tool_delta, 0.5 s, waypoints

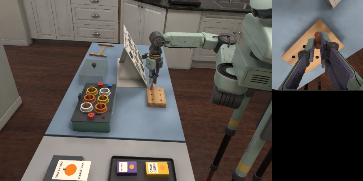R 125 617 1035, 0 100 0, 70 0 72, 10. Base. Camera 710, 3 55 83, 100 -5 0

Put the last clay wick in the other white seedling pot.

R516462443500500500496 B500500500
